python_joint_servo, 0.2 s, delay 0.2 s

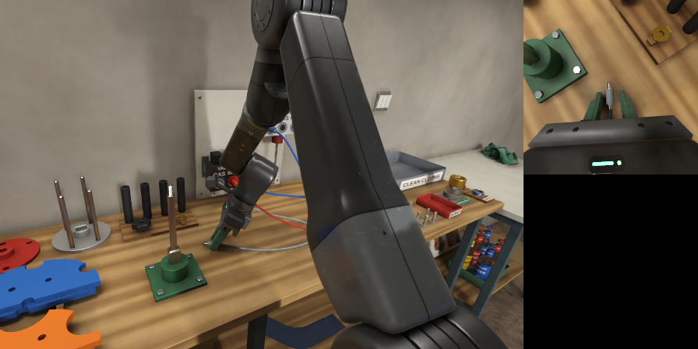R joints 2 50 85 41 42 -99, 587 25 897, 18 43 -88, 92 -40 0, 30. Torso joints 520. Camera -17 212 1360, 82 -42 -39, -43 -90 7
arm.servo_j([0.043, 0.872, 1.484, 0.709, 0.733, -1.731])
arm.gripper.move(0.030)
torso.move(0.520)

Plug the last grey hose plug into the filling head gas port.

arm.servo_j([0.043, 0.872, 1.483, 0.708, 0.734, -1.730])
arm.gripper.move(0.000)
